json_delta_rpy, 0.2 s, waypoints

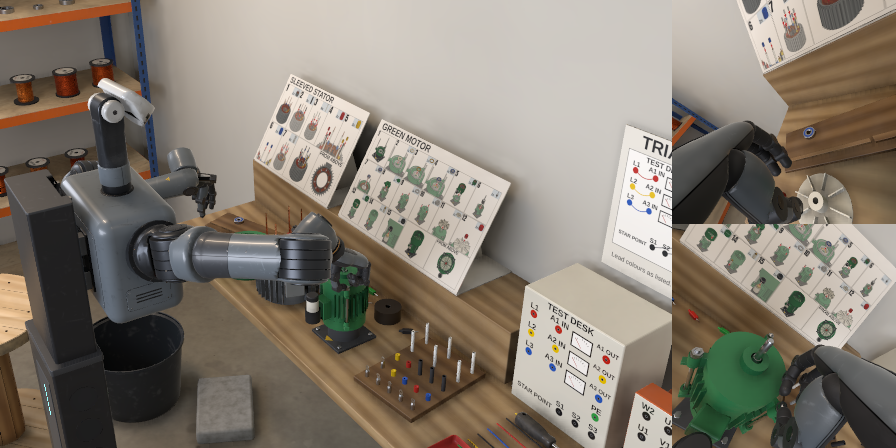R 524 -172 183, -1 0 -100, 100 -2 -1, 4, tips 17 31 108, 25 61 109, 6 44 74, -13 40 67. L 452 505 119, 0 0 -100, -70 -72 1, 36, tips 17 -20 123, 26 -73 125, 6 -73 125, -13 -40 67. Base. Camera -410 -1593 1292, 47 74 -48, 85 -53 0

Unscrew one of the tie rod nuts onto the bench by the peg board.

{"right": {"position": {"x": -3.0, "y": -1.0, "z": -0.1}, "rotation": {"roll": -0.3, "pitch": -0.4, "yaw": -47.2}, "thumb": {"thumb_x": 0.3, "thumb_y": 0.6, "thumb_z": -0.1}, "index": {"index_x": -0.3, "index_y": 0.1, "index_z": 0.0}, "middle": {"middle_x": 0.0, "middle_y": 0.0, "middle_z": 0.1}, "ring": {"ring_x": -0.1, "ring_y": 0.0, "ring_z": -0.5}}, "left": {"position": {"x": 0.9, "y": -0.4, "z": -0.2}, "rotation": {"roll": 0.0, "pitch": 0.0, "yaw": -0.1}, "thumb": {"thumb_x": 0.3, "thumb_y": 0.4, "thumb_z": 0.0}, "index": {"index_x": 0.1, "index_y": 0.8, "index_z": 0.0}, "middle": {"middle_x": 0.0, "middle_y": 0.1, "middle_z": 0.0}, "ring": {"ring_x": -0.1, "ring_y": -0.1, "ring_z": -0.5}}}
